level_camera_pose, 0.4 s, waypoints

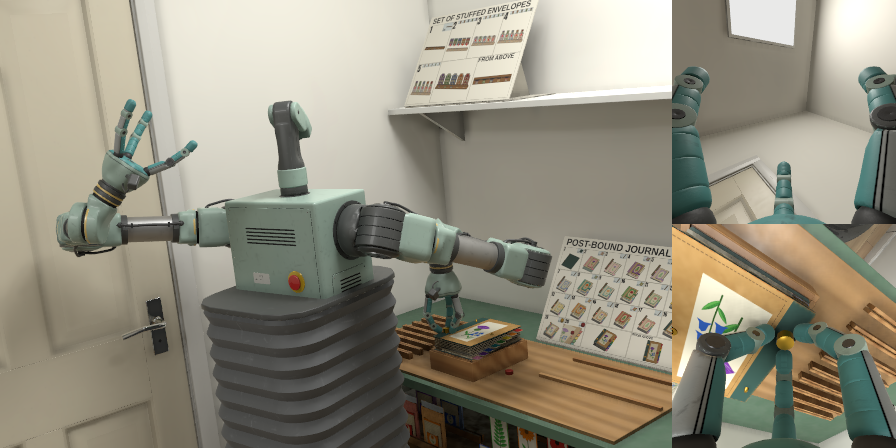R 213 641 1953, 0 100 3, -61 -2 79, 22, tips 0 -19 147, 17 10 147, -16 10 146. L -360 36 1566, 64 -75 16, 76 64 -8, 142, tips 0 82 147, 71 -41 147, -71 -41 147. Base. Camera 756, -2 17 98, 99 11 0
R553660738500600503439498579022t500500500i500500500m500500500 L410509642564425516576564492142t500500500i500500500m500500500 B500500500

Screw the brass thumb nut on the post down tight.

R553660738498600501400498491023m499500501
